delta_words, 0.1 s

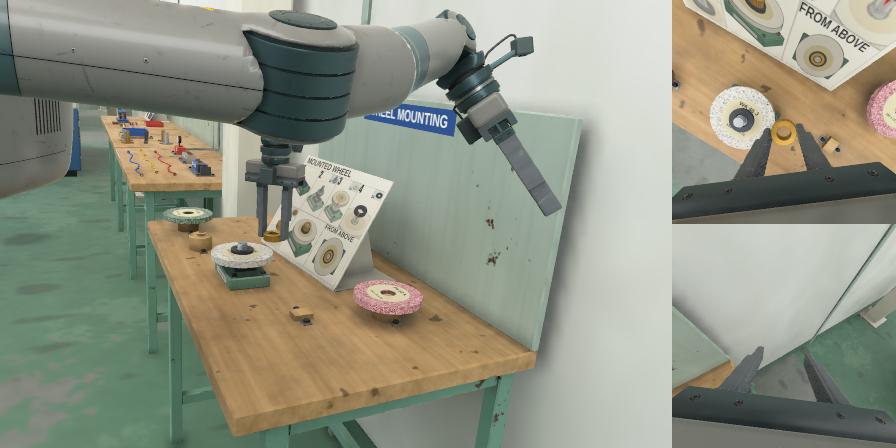R 306 138 719, 63 77 -15, -23 0 -97, 74. L -120 351 1161, 1 100 0, 94 -1 -35, 45. Base. Camera 490, 2 26 96, 100 -7 0

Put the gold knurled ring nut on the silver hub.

R right 0 L left 54 up 4 away 39 ccw 10 close 10 B500500500
